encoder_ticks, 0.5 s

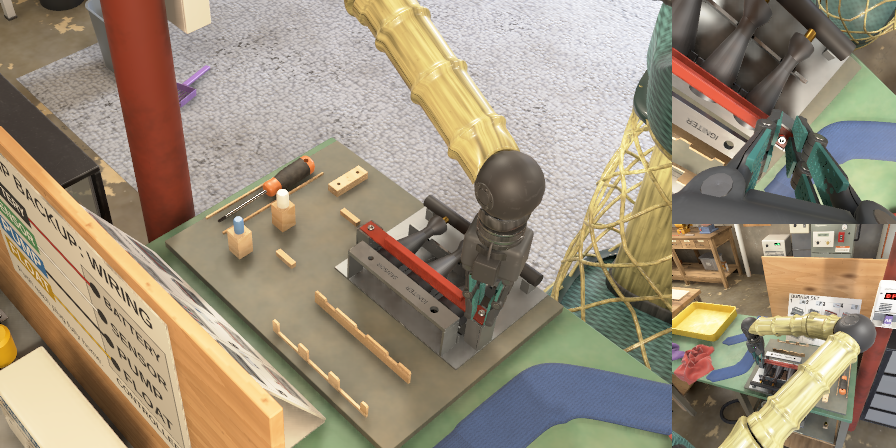R joints 112 47 59 117 97 71 -122, 667 -190 98, 0 0 -100, -11 99 0, 17. Torso joints 612. Camera 1481 71 1108, -59 -37 -72, -54 84 1
3324,2586,2723,3374,3151,2856,661,17,612

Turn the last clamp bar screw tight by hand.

3322,2589,2724,3374,3146,2858,479,0,612
